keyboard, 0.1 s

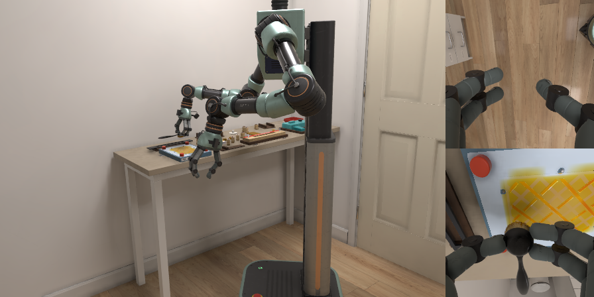R -235 453 2003, -23 96 -16, 58 0 -82, 20, tips 0 -21 129, 12 17 130, -12 16 130. L -83 427 1291, -27 96 -10, 83 29 48, 35, tips 0 27 146, 12 -26 147, -12 -25 146. Base. Camera 539, -1 26 97, 100 3 0

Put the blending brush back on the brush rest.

R> d19 r4 s1 x14
